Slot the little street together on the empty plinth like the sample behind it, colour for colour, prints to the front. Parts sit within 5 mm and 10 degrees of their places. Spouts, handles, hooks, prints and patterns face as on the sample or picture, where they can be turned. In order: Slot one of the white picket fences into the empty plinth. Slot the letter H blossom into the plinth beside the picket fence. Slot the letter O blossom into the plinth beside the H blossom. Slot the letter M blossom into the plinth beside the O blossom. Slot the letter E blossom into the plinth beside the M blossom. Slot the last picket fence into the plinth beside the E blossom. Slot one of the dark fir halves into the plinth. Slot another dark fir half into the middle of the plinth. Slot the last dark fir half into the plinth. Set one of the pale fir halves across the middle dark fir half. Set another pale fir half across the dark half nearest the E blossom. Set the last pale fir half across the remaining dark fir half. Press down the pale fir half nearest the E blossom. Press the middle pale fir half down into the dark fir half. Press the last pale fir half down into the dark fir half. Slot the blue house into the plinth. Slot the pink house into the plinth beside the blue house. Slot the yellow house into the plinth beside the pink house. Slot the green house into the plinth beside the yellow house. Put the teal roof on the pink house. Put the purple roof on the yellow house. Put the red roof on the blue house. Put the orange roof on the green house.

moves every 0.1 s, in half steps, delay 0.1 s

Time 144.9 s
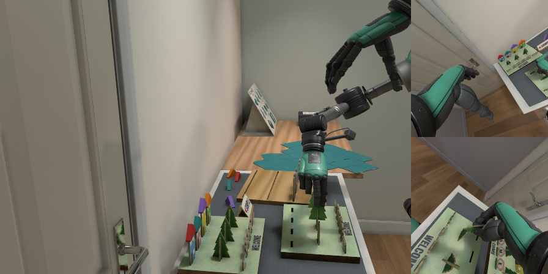C515 R572619510500600496479496402000t515539625i525552626m507554625r490543556l478542551e625570603 L574532442500600501598500481096t515512623i521394624m504394625r487393622l472396602e647543406

hold
R502506500500508500500
R504512499498516500500
R506512499498516500500e506502511
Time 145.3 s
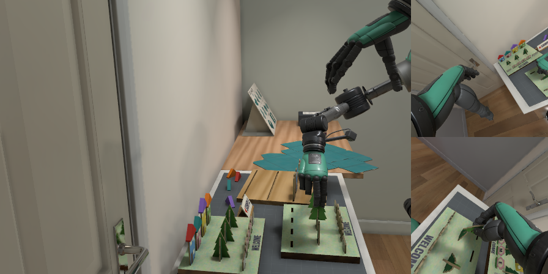C515 R573621510499600497476497403000t515539625i525552626m507554625r490543556l478542551e625570603 L574532442500600501598500481096t515512623i521394624m504394625r487393622l472396602e647543406

R504508499498512500500
R502508500
R502514500
R500516500
